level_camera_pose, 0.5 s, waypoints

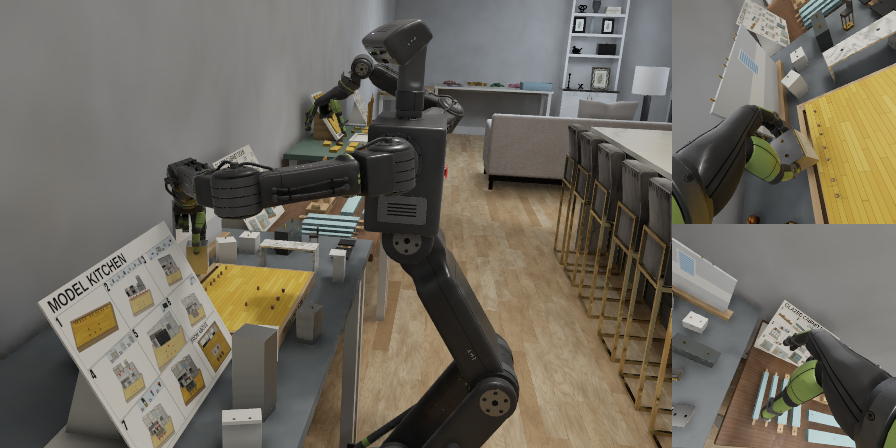R -22 278 2037, -1 100 1, -95 -1 32, 96, tips 15 -12 123, 24 105 124, 6 106 125, -10 40 66, -21 39 60. L -322 500 1509, 0 100 0, 12 0 -99, 45, tips 16 -14 125, 24 -73 125, 7 -73 125, -11 -43 56, -22 -42 51. Base. Camera 598, 1 28 96, 100 -4 0
R494570759499600501405499532096t500500500i500500500m500500500r500500500l500500500 L420625627500600500512500401045t500500500i500500500m500500500r500500500l500500500 B500500500

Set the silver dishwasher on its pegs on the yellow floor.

Rl500499500 L430627632500600500484500401030t502477496i499512497m499510497 B501500500
